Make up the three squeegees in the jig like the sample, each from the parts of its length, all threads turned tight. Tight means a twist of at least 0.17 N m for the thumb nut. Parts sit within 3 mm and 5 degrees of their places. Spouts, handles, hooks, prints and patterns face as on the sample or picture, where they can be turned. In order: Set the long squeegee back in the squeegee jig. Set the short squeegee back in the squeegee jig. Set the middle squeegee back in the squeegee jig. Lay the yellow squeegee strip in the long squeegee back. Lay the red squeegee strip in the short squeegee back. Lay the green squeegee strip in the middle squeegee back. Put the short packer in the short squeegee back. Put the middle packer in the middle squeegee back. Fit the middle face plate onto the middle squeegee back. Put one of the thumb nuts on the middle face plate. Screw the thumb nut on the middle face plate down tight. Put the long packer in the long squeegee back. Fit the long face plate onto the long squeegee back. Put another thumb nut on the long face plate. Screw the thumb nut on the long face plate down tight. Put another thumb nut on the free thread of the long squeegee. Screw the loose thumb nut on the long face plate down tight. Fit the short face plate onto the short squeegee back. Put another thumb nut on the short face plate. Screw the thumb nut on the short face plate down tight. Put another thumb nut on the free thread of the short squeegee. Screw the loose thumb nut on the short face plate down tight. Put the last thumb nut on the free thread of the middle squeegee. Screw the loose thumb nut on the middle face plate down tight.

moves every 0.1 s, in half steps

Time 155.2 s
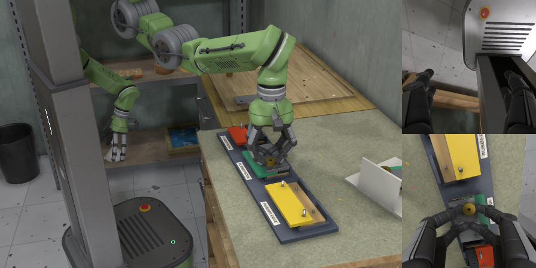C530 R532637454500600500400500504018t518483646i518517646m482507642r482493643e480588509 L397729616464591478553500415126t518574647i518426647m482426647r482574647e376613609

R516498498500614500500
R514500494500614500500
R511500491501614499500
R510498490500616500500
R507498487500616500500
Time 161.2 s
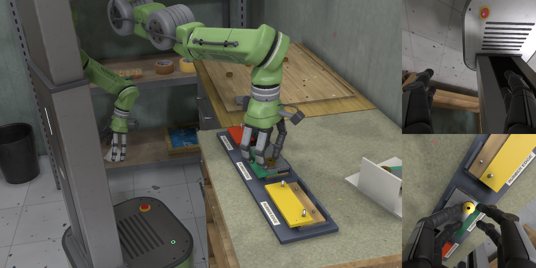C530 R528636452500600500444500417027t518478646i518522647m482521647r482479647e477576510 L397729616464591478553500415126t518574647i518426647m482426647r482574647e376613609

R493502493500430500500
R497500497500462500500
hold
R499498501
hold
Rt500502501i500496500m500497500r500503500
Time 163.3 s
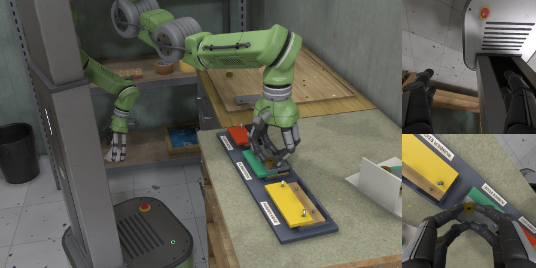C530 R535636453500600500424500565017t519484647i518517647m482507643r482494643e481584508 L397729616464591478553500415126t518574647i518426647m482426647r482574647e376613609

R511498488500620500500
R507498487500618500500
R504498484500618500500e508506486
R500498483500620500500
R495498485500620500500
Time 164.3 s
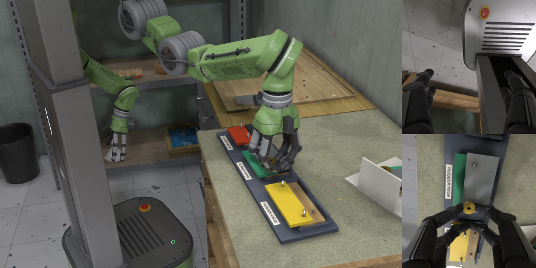C530 R533636445500600500595500530017t519484647i518517647m482507643r482494643e484591502 L397729616464591478553500415126t518574647i518426647m482426647r482574647e376613608

R482498499500618500500
R482498502500618500500
R483498506500618500500
R485498510500618500500
R485498513500620500500
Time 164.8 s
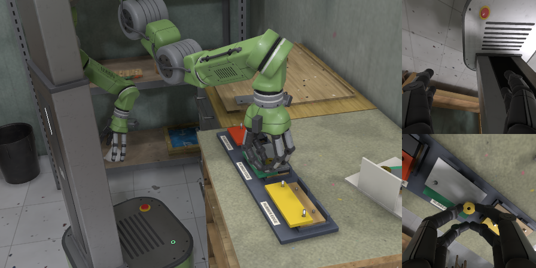C530 R529636446500600500573499431017t519484647i518517647m482507643r482494643e482596503 L397729616464591478553500415126t518574647i518426647m482426647r482574647e376613609

R488498516500620500500
R492498517501614499500
R496498516501594499500
R497498511501570501500
R499498507501538501500t499509497i501488496m500499500r500501500
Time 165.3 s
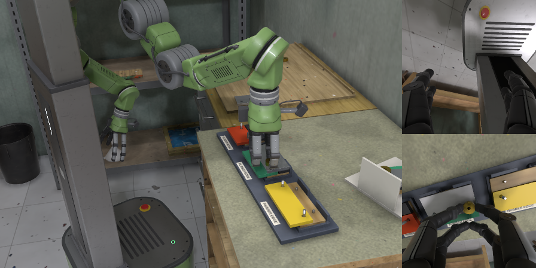C530 R528636449500600500498500400017t519484647i518517647m482507643r482494643e481600505 L397729616464591478553500415126t518574647i518426647m482426647r482574647e376613608

R499498504500514500500t499506498i501492498m500503501r500498501
Ri501493498m500504501r500496501
Ri501493498m500503501r500497501
Rt500504498i501494498
R497498500500498500500t500501500i500498500m500499500r500501500
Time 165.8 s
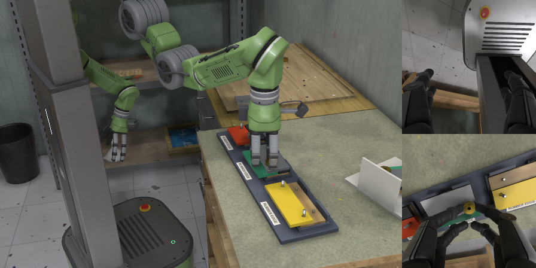C530 R528636450500600500496500400018t518484647i518518647m482510644r482491644e481600505 L397729616464591478553500415126t518574647i518426647m482426647r482574647e376613608

R497498500500496500500t500499500i500501500
R497498500500490500500t500499500m500500499r500501499
R499498499500484500500t500498500i500502500m500501500r500499500
R500496497500470500500t500498500i500502500m500503500r500497500
R501494493500450500500t500496500i500504500m500506501r500492501e500484497 Le499500501
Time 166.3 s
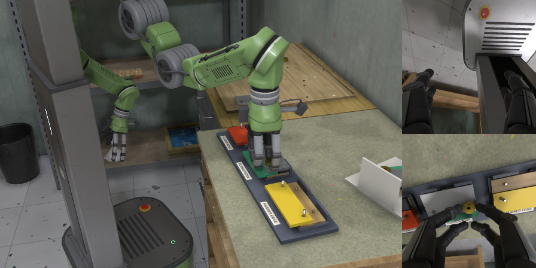C530 R528636449500600500513500401024t518481647i518520647m482511644r482490644e481600504 L397729616464591478553500415126t518574647i518426647m482426647r482574647e376613608

R503494489500420500500i500502500m500508502r500490502
R504496487499396499500t501498499i500501499m500508502r500491502
R510498487499384499500
R512500490500382500500m500504501r500496501
R515498493500384500500t500501500
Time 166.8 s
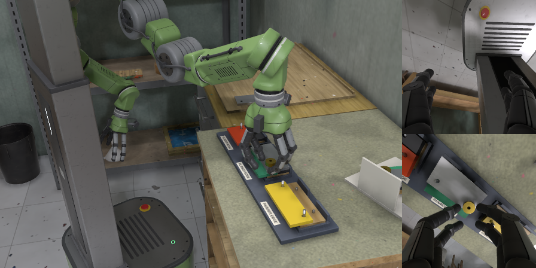C530 R530636445500600500588500453028t519478646i518522647m482520646r482480646e482595502 L397729616464591478553500415126t518574647i518426647m482426647r482574647e376613608

R515496495499382499500
R517498500499382499500
R516498504500382500500
R516498507500382500500
R514498511499382499500e504478507 Le499500499
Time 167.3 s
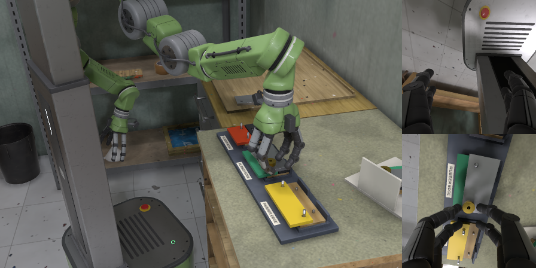C530 R534636446500600501585500553027t518479647i518522646m482521646r482479646e484590502 L397729616464591478553500415126t518574647i518426647m482426647r482574647e376613608

R513498515499382499500
R509498517499384499500
R506498517500384500500
R502498518500382500500
R500498520500382500500
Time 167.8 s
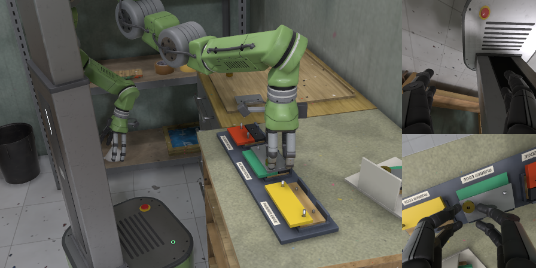C530 R537635450500600500495500600027t518479647i518522646m482521646r482479646e484586504 L397729616464591478553500415126t518574647i518426647m482426647r482574647e376613608

R495500520499382499500
R492498517499382499500
R488498516500382500500
R485498513500382500500
R482498510500382500500
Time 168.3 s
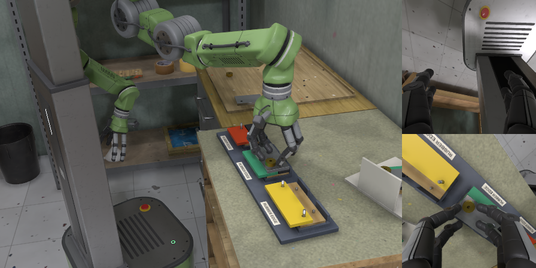C530 R534636453500600500411500545027t518479647i518522646m482521646r482479646e481583508 L397729616464591478553500415126t518574647i518426647m482426647r482574647e376613608

R480498506499382499500
R480498503499384499500e486478509 Le499500501
R482498499500382500500
R482498496499382501500
R484500493497382500500
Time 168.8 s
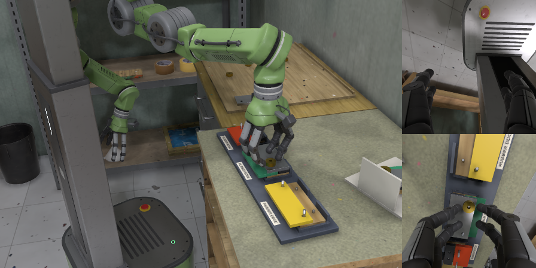C530 R530636453500600500416500445027t518479647i518522646m482521646r482479646e478578510 L397729616464591478553500415126t518574647i518426647m482426647r482574647e376613608

R486502489500386500500
R490502490500406500500e498496493
R493502493500430500500e498502496
R496500496500462500500
R499498499500486500500
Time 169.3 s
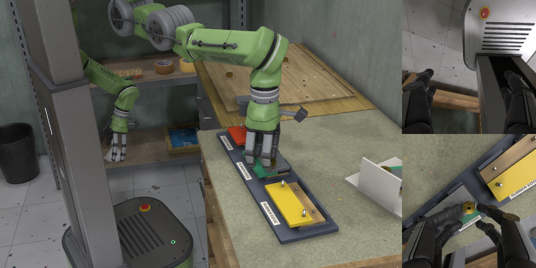C530 R528636451500600500464500407027t518479647i518522646m482521646r482479646e477576509 L397729616464591478553500415126t518574647i518426647m482426647r482574647e375613608

hold
hold
Rt500503500i500497500m500498500r500502500
R499498501500502500500t500505500i500492500m500496500r500505500
R499498501500506500500t500505500i500495500
R500498503499512499500t500502500i500499500m500496500r500505500
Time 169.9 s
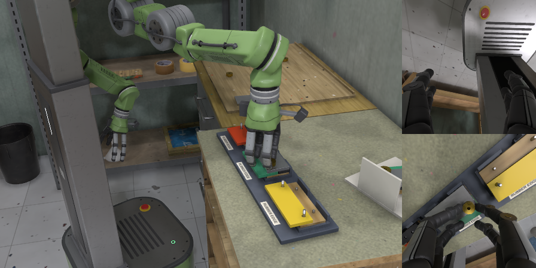C530 R528636451500600500463500407021t518482647i518519647m482517646r482483646e478576509 L397729616464591478553500415126t518574647i518426647m482426647r482574647e375613608

R500498506499526499500t500500499i500501499m500496500r500505500
R503498508500546500500m500496500
R507498510500578500500t500502499i500498499m500499500r500501500
R510498512500604500500t500506498i500492498m500496498r500504498
R513498512500616500500t500509497i500487496m500492496r500509496
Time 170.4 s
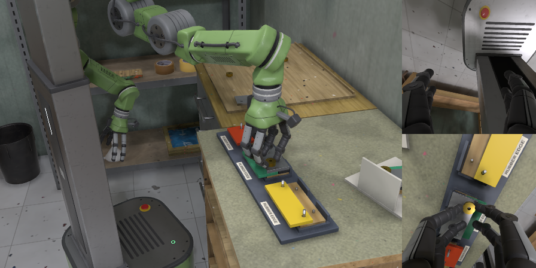C530 R530636453500600500415500447019t518483646i518518646m482513645r482488646e478579510 L397729616464591478553500415126t518574647i518426647m482426647r482574647e375613608

R516498510500618500500t500510497i500486495m500489495r500511495
R517498505501618499500m500492497
R516498501501620499500
R517500497500620500500
R515500495500620500500
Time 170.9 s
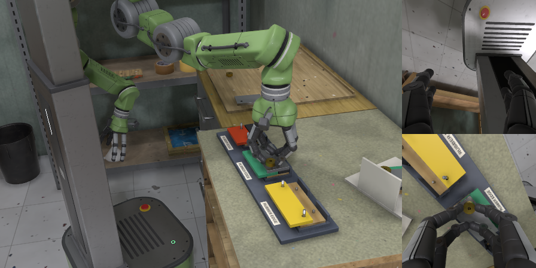C530 R534636453500600500412500548017t518484646i518518646m482507643r482494643e481584508 L397729616464591478553500415126t518574647i518426647m482426647r482574647e375613608

R512498490500618500500
R511498488500620500500
R508500486500620500500
R504500484501618499500
R498498484501618499500
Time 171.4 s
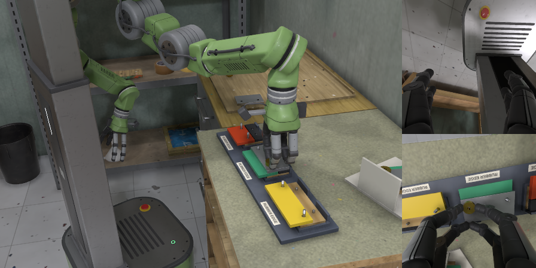C530 R537636449500600500499500600017t518484646i518517646m482507643r482494643e484588505 L397729616464591478553500415126t518574647i518426647m482426647r482574647e375613608

R495498485500620500500
R494500486500618500500
R490500488500620500500e500506492
R487498490500620500500
R486498492500620500500
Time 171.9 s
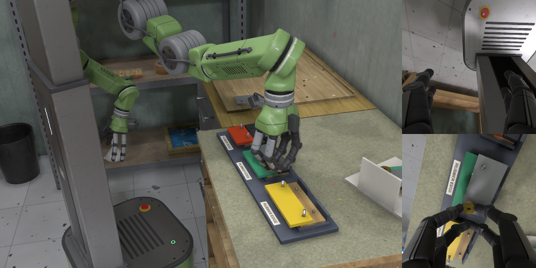C530 R534636445500600500587500549017t518484646i518517646m482507643r482494643e485590502 L397729616464591478553500415126t518574647i518426647m482426647r482574647e376613608

R483500495500618500500
R482500499500620500500
R482498502500618500500
R483498506500620500500
R485500510500618500500
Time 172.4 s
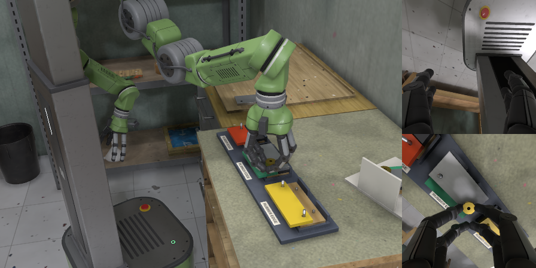C530 R530636445500600500590500457017t518483646i518517646m482507643r482494643e483595502 L397729616464591478553500415126t518574647i518426647m482426647r482574647e376613608

R485500513500618500500
R488500516500620500500
R492500517500616500500
R495498514500596500500
R497498511500570500500
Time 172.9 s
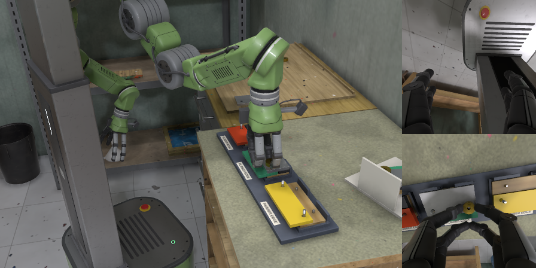C530 R528636449500600500506500400017t518483646i518517646m482507643r482494643e481600504 L397729616464591478553500415126t518574647i518426647m482426647r482574647e376613608

R499500507500538500500
hold
R499500501500502500500
hold
Rt500510496i500488496
Rt500507497i500491497m500497499r500503499
R499498501500498500500t500502499i500497499m500499500r500501500
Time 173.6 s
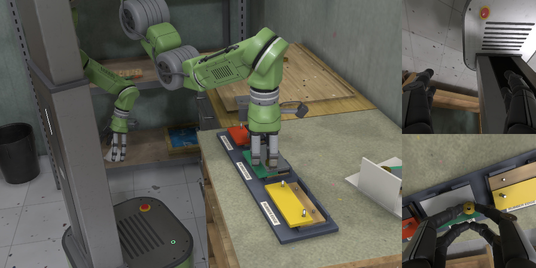C530 R528637450500600500496500400018t518484646i518517646m482507643r482494643e481601505 L397729616464591478553500415126t518574647i518426647m482426647r482574647e376613608

R497498500500496500500t500499500i500501500m500501500r500499500
R499498499500492500500t500499500i500501500m500501500r500499500
R499498499500484500500t500498500i500502500m500502500r500498500
R500496497500468500500t500498500i500502500m500503500r500497500
R500494494500448500500t500497500i500503500m500504500r500496500
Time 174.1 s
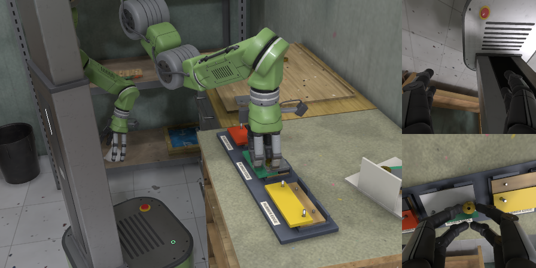C530 R528636449500600500513500401023t518480646i518520646m482510643r482491643e481600504 L397729616464591478553500415126t518574647i518426647m482426647r482574647e376613608

R503494489499422499500t500498500m500506501r500494501e501476496 Le499500499
R505496486499398499500i500501500m500508502r500491502e503474494
R508498488499386499500m500508502r500491502e506474494 Le501500501
R512498490500382500500m500506502r500493502
R515498493499382501500m500504501r500495501
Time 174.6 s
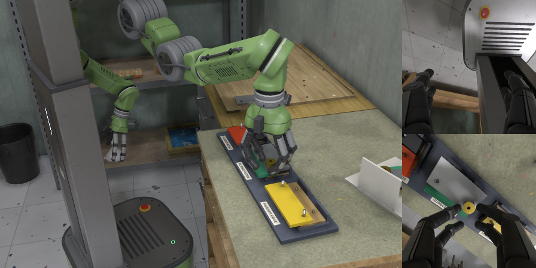C530 R530636445500600501588500452026t518479646i518521646m482519646r482481646e482594502 L397729616464591478553500415126t518574647i518426647m482426647r482574647e376613608

R517496494499382499500m500503501r500497501
R517498500499382499500
R516496504499382499500
R514498508500382500500
R514498511500382500500
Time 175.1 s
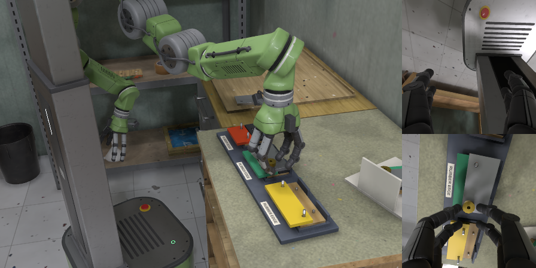C530 R534636445500600500585500553026t518479646i518521646m482521646r482479646e484589502 L397729616464591478553500415126t518574647i518426647m482426647r482574647e376613608

R514498514499382499500
R510498515499382499500
R505498518500384500500
R503498520500382500500
R498498520500382500500
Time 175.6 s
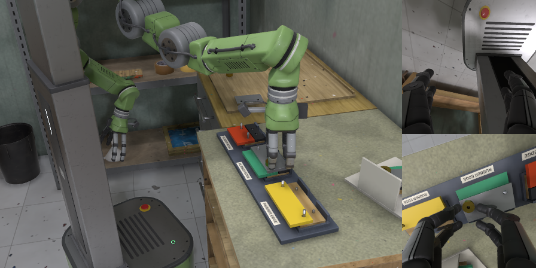C530 R537636450500600500496500600026t518479646i518521646m482521646r482479646e484586504 L397729616464591478553500415126t518574647i518426647m482426647r482574647e376613608

R495498520499382499500e490482516 Le500502500
R492498517499382499500
R488498516500382500500
R485498513499382501500
R482500510500382500500
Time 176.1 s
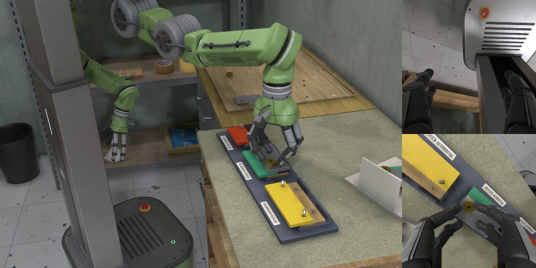C530 R534636453500600500411500545026t518479646i518521646m482521646r482479646e481582508 L397729616464591478553500415126t518574647i518426647m482426647r482574647e375613608

R482500508500384500500
R480498503499384499500
R482498499499382499500
R482498496500382500500
R483500492500382500500
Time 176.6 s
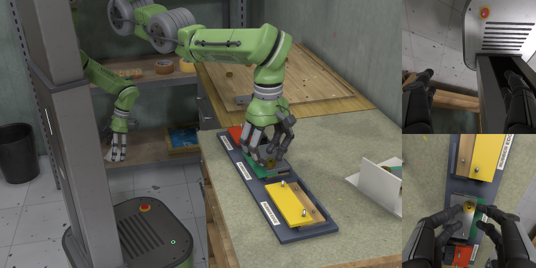C530 R530636453500600500416500445026t518479646i518521646m482521646r482479646e478578510 L397729616464591478553500415126t518574647i518426647m482426647r482574647e375613608

R486502489500386500500
R490502490500406500500
R493500493499432501500
R496500496499462501500
R499498499499486499500
